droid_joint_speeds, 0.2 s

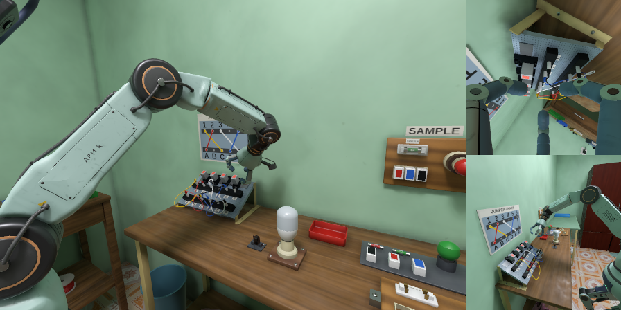R joints 23 29 77 51 71 146, 587 -61 185, 30 62 -73, -95 23 -20, 49, tips 0 -33 134, 28 17 133, -28 16 133. Torso joints 172. Base. Camera -100 -491 418, 82 55 -19, 55 -84 -5

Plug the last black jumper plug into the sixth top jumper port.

[0.06, -0.79, 1.04, -0.09, -0.87, -0.44, 0.65, 0.000, 0.000, 0.000, 0.000, 0.000, 0.000, 0.000, 0.000, 0.000, 0.000, 0.000, 0.000, 0.00]
